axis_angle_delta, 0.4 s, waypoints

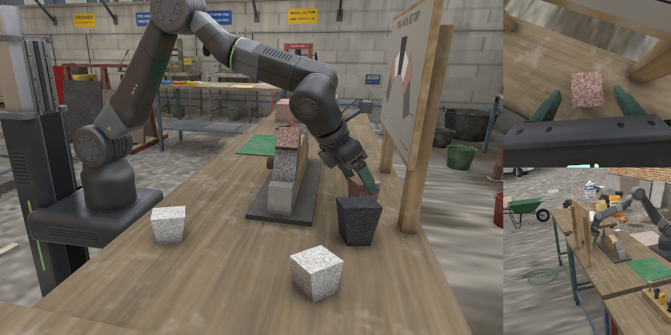R 756 -93 64, 52 25 -82, 43 -90 0, 88. Base. Camera 654 -828 333, -18 93 -32, 98 19 1

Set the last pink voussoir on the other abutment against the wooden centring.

position: 1.1 0.5 -2.9; rotation: -0.18 -0.25 -0.95 0.3
base: 0.0 0.0 0.0
